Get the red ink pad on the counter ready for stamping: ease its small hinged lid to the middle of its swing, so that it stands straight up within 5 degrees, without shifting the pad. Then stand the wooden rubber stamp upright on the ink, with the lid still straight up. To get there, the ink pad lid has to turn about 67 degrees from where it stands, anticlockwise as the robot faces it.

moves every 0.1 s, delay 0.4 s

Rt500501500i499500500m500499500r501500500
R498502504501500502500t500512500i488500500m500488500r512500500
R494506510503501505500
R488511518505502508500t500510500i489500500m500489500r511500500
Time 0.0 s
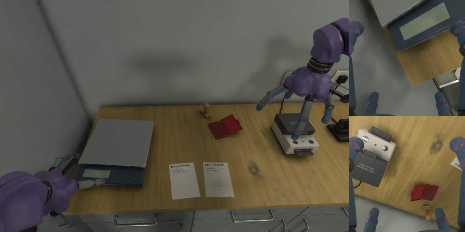C544 R606618375500600500404500529195t500390679i609500679m500609679r391500679 L410659322488588547597500525195t500610679i610500679m500390679r390500679

R483514525507503512500t500506499i490500499m500490499r510500499
R479514529509503514500t500505500i489500500m500489500r511500500
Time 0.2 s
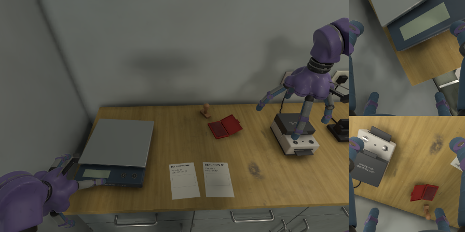C544 R605618376499600501404499529193t500393679i606500679m500606679r394500679 L410659322488588547597500525195t500610679i610500679m500390679r390500679

R477514530510503515500t500505500i489500500m500489500r511500500
R477513530512504515500t500507500i488500500m500488500r512500500
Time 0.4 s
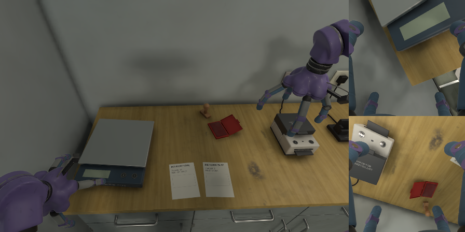C544 R603621380493600504405492530175t500402679i597500679m500597679r403500679 L410659322488588547597500525195t500610679i610500679m500390679r390500679

R477512530513505515500t500508500i489500500m500489500r511500500
R479511528513506515500t500509500i489500500m500489500r511500500
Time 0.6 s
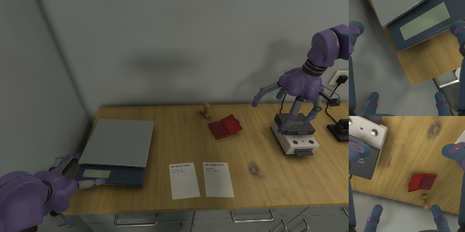C544 R599623384486599508406484532168t500405679i593500679m500593679r407500679 L410659322488588547597500525195t500610679i610500679m500390679r390500679

R480510525513506514500t500509500i488500500m500488500r512500500
R483509521514506513500t500509500i488500500m500488500r512500500
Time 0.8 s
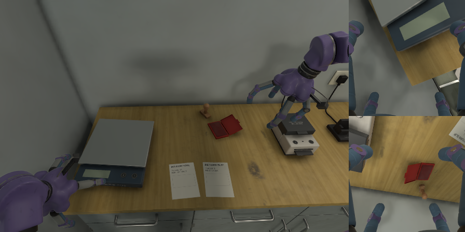C544 R594626391476596515409472532159t500408679i586500679m500586679r414500679 L410659322488588546597500525195t500610679i610500679m500390679r390500679

R485508518514507512500t500509500i488500500m500488500r512500500
R489508515513508510500t500509500i488500500m500488500r512500500
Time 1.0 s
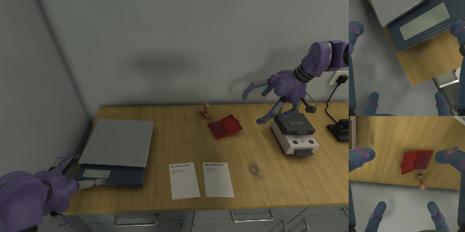C544 R587629399464589527416457533143t500415679i578500679m500578679r422500679 L410659322488588547597500525195t500610679i610500679m500390679r390500679

R492507511513509509500t500509500i488500500m500488500r512500500
R495507506513509508500t500511500i488500500m500488500r512500500
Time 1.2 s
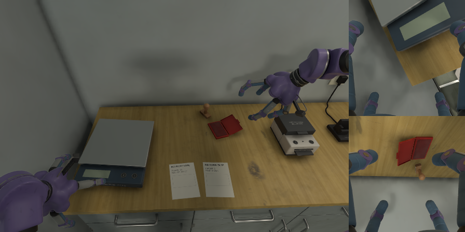C544 R583630404458583537422446531130t500420679i570500679m500570679r430500679 L410659322488588547597500525195t500610679i610500679m500390679r390500679

R497505503512510506500t500512500i488500500m500488500r512500500
R499504501509509504500t500512500i487500500m500487500r513500500
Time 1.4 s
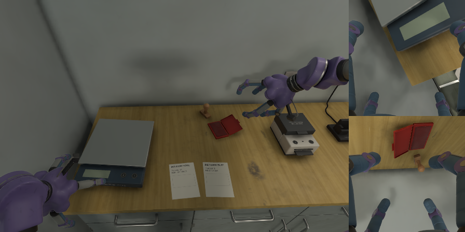C544 R581631407455577544427439531121t500425679i565500679m500565679r435500679 L410659322488588547597500525195t500610679i610500679m500390679r390500679

R500503499505506502500t500512500i487500500m500487500r513500500
R501502499503504501500t500512500i487500500m500487500r513500500
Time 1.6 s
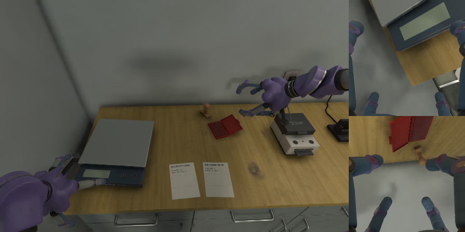C544 R580633410454568557434431529105t500432679i557500679m500557679r443500679 L410659322488588547597500525195t500610679i610500679m500390679r390500679

R499500500504503501500t500512500i493500500m500493500r507500500
R500499499504503502500t500512500i494500500m500494500r506500500
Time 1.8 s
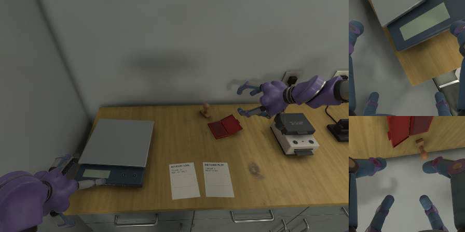C544 R579634410455564563437428529094t500438679i551500679m500551679r449500679 L410659322488588547597500525195t500610679i610500679m500390679r390500679

R501500498503503501500t500513500i496500500m500496500r504500500
R502501498503505500500t500503499i494500498m500494498r506500498
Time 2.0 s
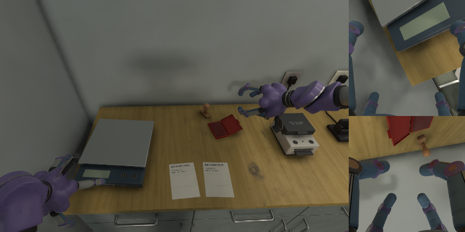C544 R580634410457561566439426529079t500445679i544500679m500544679r456500679 L410659322488588547597500525195t500610679i610500679m500390679r390500679

R502500496503507500500t500511495i481500492m500481492r519500492
R503500495503508500500t500503499i495500498m500495498r505500498
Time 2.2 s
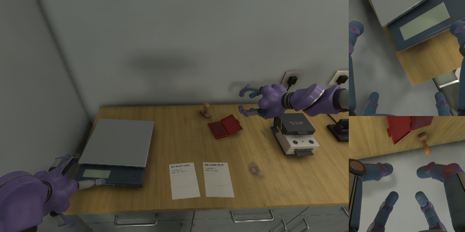C544 R580634410458559569440425528066t500453679i539500679m500539679r461500679 L410659322488588547597500525195t500610679i610500679m500390679r390500679

R504500495502507499500t500513496i486500494m500486494r514500494
R503500496501507499500t500518493i480500489m500480489r520500489
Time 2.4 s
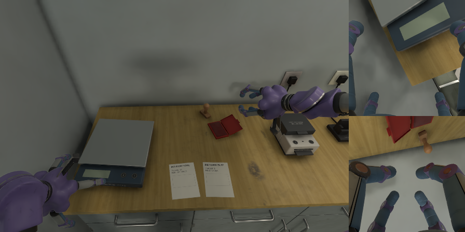C544 R580634410460557572442423528055t500461679i535500679m500535679r465500679 L410659322488588547597500525195t500610679i610500679m500390679r390500679

R503500496499507499500t500497502i506500503m500506503r494500503
R506499498498507499500t500492505i516500507m500516507r484500507
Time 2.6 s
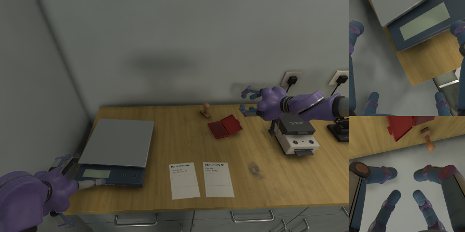C544 R581634409465555576444423530040t500466676i525500675m500525675r475500675 L410659322488588547597500525195t500610679i610500679m500390679r390500679

R508501501497507499500
R504504501495504499500t500496502
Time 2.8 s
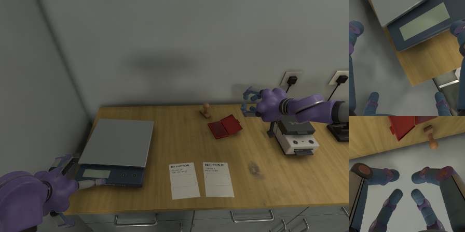C544 R582634409468555577444423531034t500470676i523500674m500523674r477500674 L410659322488588547597500525195t500610679i610500679m500390679r390500679

R501507502492501500500
R501508504489500501500
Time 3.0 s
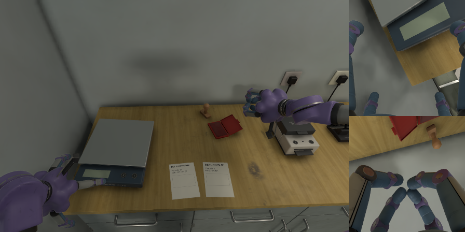C544 R583634408474556579446424536036t500469677i524500675m500524675r476500675 L410659322488588547597500525195t500610679i610500679m500390679r390500679

R503509506488498502500
R501511508487496503500
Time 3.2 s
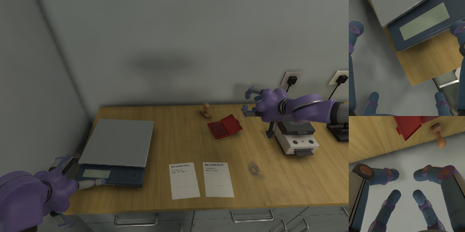C544 R584635408477559578447426540048t500466679i534500678m500534678r466500678 L410659322488588547597500525195t500610679i610500679m500390679r390500679

R500513509486494505500
R499513509486492506500
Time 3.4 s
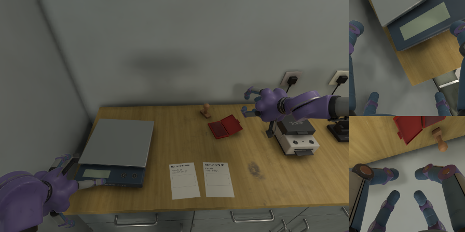C544 R585636409477563574447428544050t500465679i534500679m500534679r466500679 L410659322488588547597500525195t500610679i610500679m500390679r390500679

R499512509485489508500
R501510507483486509500
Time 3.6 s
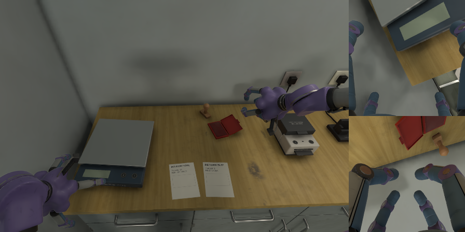C544 R585639410474569568448431550050t500465679i535500679m500535679r465500679 L410659322488588547597500525195t500610679i610500679m500390679r390500679

R504512502479484510500
R505519499477483509500
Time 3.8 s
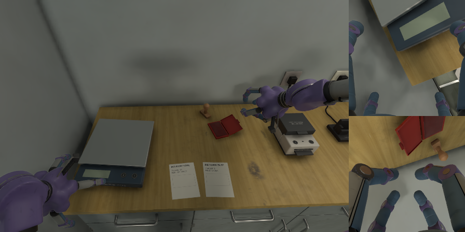C544 R584643412468573561449433553050t500465679i535500679m500535679r465500679 L410659322488588547597500525195t500610679i610500679m500390679r390500679

R505518500481486508500
R503511502487489508500
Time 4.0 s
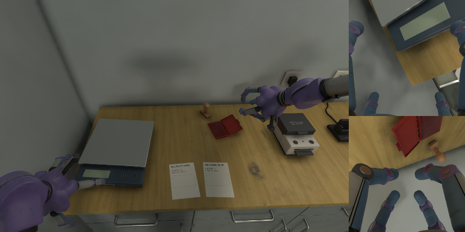C544 R583643414464572559449431552050t500465679i535500679m500535679r465500679 L410659322488588546597500525195t500610679i610500679m500390679r390500679

R502507503492491508500
R502506503494492507500
